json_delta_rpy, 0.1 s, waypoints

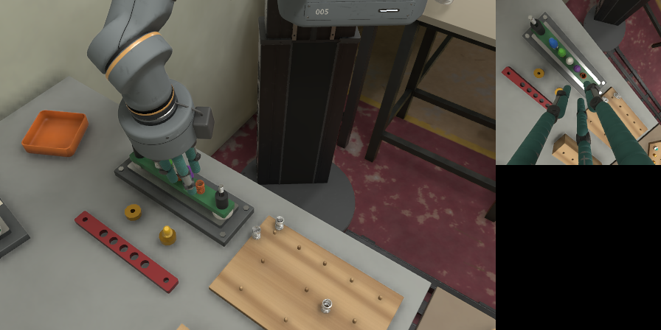R 465 -283 136, -17 9 -98, -77 61 19, 33. Base. Camera 940 -192 737, -64 2 -77, 3 100 0

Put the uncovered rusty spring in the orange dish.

{"arm": {"position": {"x": -16.2, "y": 5.6, "z": -7.7}, "rotation": {"roll": 2.0, "pitch": -0.1, "yaw": 0.0}}, "base": {"forward": 0.3, "left": 0.4, "turn_left": 0.0}}
